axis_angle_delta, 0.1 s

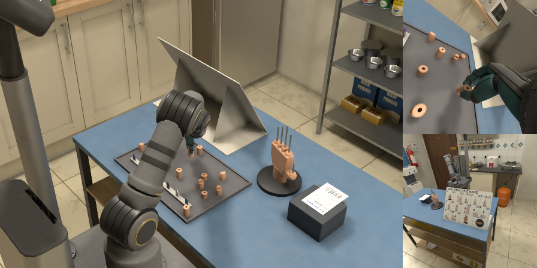R 481 303 67, 0 0 -100, 59 81 0, 12, tips 13 26 104, 20 50 105, 6 50 105. Base. Camera -356 -737 1111, 52 61 -59, 76 -65 0

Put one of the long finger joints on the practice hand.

position: 0.3 -1.7 2.9; rotation: -0.01 0.00 -1.00 4.5; gripper: 0.0; thumb: 0.0 0.5 -0.2; index: -0.1 -0.2 -0.1; middle: 0.0 -0.3 -0.1
base: 0.0 0.0 0.0
